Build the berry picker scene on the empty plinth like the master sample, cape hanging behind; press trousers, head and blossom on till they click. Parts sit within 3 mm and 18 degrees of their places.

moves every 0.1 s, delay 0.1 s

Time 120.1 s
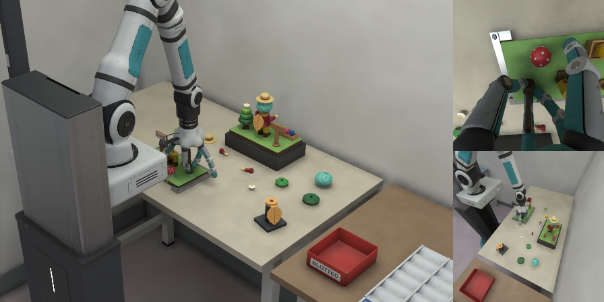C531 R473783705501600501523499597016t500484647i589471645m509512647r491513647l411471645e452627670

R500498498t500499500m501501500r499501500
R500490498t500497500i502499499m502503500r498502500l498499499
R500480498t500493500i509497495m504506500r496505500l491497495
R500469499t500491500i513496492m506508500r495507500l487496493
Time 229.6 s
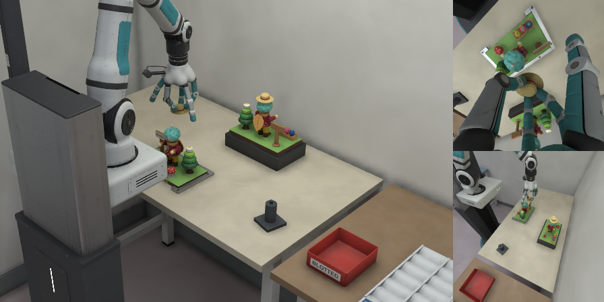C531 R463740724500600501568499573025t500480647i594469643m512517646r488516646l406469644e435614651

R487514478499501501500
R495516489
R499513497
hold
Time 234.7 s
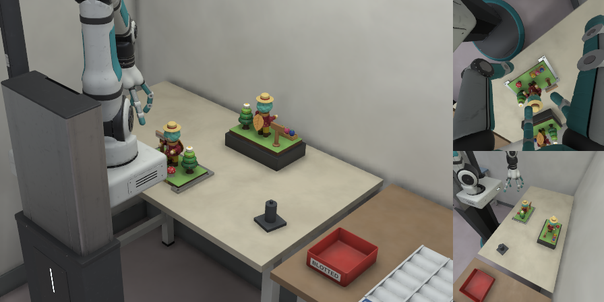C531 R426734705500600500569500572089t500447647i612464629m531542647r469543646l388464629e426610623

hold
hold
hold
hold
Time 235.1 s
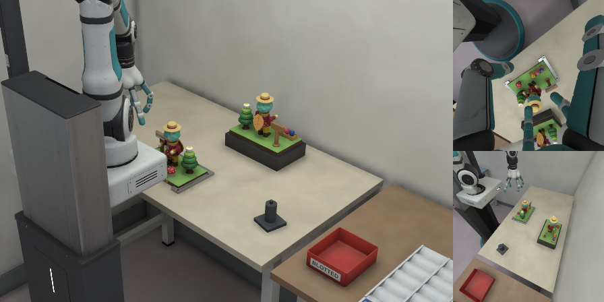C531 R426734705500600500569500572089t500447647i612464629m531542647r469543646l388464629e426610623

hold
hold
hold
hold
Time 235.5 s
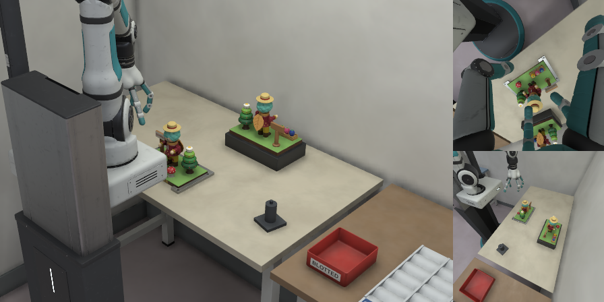C531 R426734705500600500569500572089t500447647i612464629m531542647r469543646l388464629e426610623

done
